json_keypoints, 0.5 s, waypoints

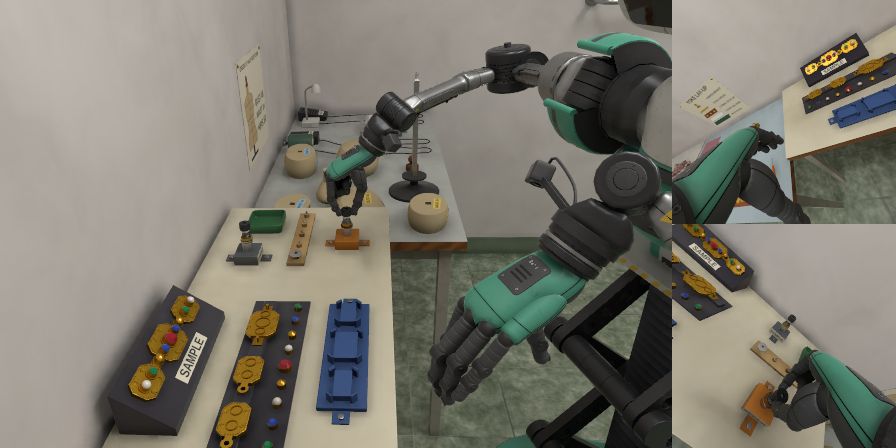R 464 -398 901, 0 0 -100, 98 -22 0, 6, tips 15 32 124, 16 61 125, 7 45 63, -10 42 56, -22 42 51. L 457 180 993, 0 0 -100, -100 0 0, 96, tips 15 12 123, 21 -106 124, 4 -106 125, -12 -107 122, -28 -104 102. Base. Camera 696 551 1388, -19 -86 -47, -97 24 -5
{"right": {"points": [464.2, -398.2, 1021.2, 451.3, -394.9, 901.3, 476.4, -400.6, 901.2], "thumb": [15.3, 32.1, 124.4], "index": [15.8, 60.9, 125.4], "middle": [6.6, 44.6, 62.6], "ring": [-9.7, 42.2, 56.3], "little": [-21.9, 41.9, 50.7]}, "left": {"points": [456.8, 180.0, 1112.7, 398.9, 180.0, 992.6, 514.9, 179.9, 992.7], "thumb": [15.1, 12.0, 123.1], "index": [21.1, -105.7, 124.2], "middle": [4.0, -106.2, 125.3], "ring": [-12.5, -106.9, 121.5], "little": [-28.1, -104.4, 102.2]}, "base": [0.0, 0.0, 0.000]}

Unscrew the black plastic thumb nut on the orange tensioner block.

{"right": {"points": [465.0, -396.9, 1021.0, 452.4, -387.3, 901.1, 475.8, -407.3, 901.0], "thumb": [15.4, 28.0, 124.6], "index": [16.0, 63.9, 125.6], "middle": [6.6, 44.7, 62.5], "ring": [-9.7, 42.4, 56.2], "little": [-21.3, 41.1, 51.2]}, "left": {"points": [457.2, 180.1, 1112.6, 399.3, 180.1, 992.5, 515.3, 180.1, 992.6]}, "base": [-0.6, -0.4, 0.000]}
